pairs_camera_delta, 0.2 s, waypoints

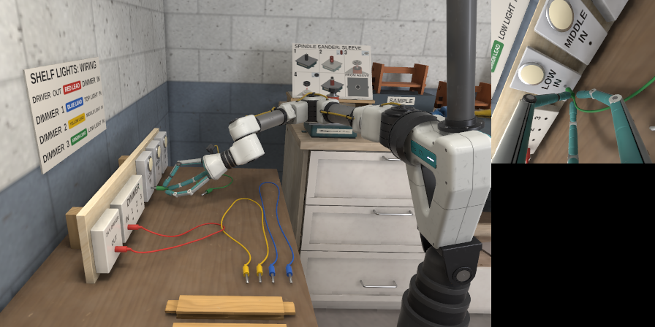R -249 78 1144, -90 42 14, 44 84 32, 14, tips 0 -12 199, 13 7 199, -12 7 199. Base. Camera 529, 3 -94 -35

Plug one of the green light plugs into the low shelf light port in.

position x=+0 y=+0 z=+0 grip=-7 thumb thumb_x=+0 thumb_y=+2 thumb_z=+0 index index_x=-2 index_y=-2 index_z=+0 middle middle_x=+4 middle_y=-2 middle_z=+0 | base forward=+0 left=+0 turn_left=+0.0
